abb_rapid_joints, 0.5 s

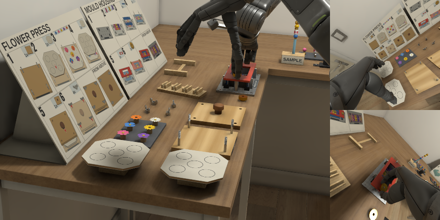R joints 124 25 -117 104 90 -103 152, 491 -186 864, 0 -1 -100, 16 -99 1, 18, tips 14 31 124, 24 63 125, 6 64 125, -10 43 56, -22 42 51. L joints 121 64 -75 107 83 -92 42, 499 307 1059, 0 0 -100, -100 0 0, 96, tips 15 12 123, 21 -106 124, 4 -106 125, -13 -107 122, -28 -104 102. Torso joints 174. Base. Camera 333 1354 1340, 23 -90 -37, -97 -25 3
T_ROB_R: MoveAbsJ [123.9,25.4,-117.2,104.0,90.2,-102.7,152.1], vmax, fine, tool0;
T_ROB_R: g_MoveTo 18.1;
T_ROB_R: Set_thumb [13.5,30.5,124.0];
T_ROB_R: Set_index [24.0,63.5,124.5];
T_ROB_R: Set_middle [5.7,63.9,124.7];
T_ROB_R: Set_ring [-10.1,43.2,55.9];
T_ROB_R: Set_little [-21.9,41.6,51.0];
T_ROB_L: MoveAbsJ [120.8,64.1,-75.3,107.5,83.2,-92.1,42.3], vmax, fine, tool0;
T_ROB_L: g_MoveTo 96.0;
T_ROB_L: Set_thumb [15.1,12.0,123.1];
T_ROB_L: Set_index [21.1,-105.7,124.2];
T_ROB_L: Set_middle [4.0,-106.2,125.3];
T_ROB_L: Set_ring [-12.5,-106.9,121.6];
T_ROB_L: Set_little [-28.1,-104.4,102.2];
Set_torso [174.3];
Set_base [0.0,0.0,0.0];

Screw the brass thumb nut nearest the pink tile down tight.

T_ROB_R: MoveAbsJ [124.7,26.4,-117.8,106.3,88.0,-100.9,148.7], vmax, fine, tool0;
T_ROB_R: g_MoveTo 23.0;
T_ROB_R: Set_thumb [13.4,27.7,124.5];
T_ROB_R: Set_index [24.0,65.7,124.7];
T_ROB_R: Set_middle [5.7,66.2,124.7];
T_ROB_R: Set_ring [-10.7,42.6,55.6];
T_ROB_R: Set_little [-21.3,40.8,51.4];
T_ROB_L: MoveAbsJ [120.7,64.2,-75.4,107.5,83.2,-92.0,42.3], vmax, fine, tool0;
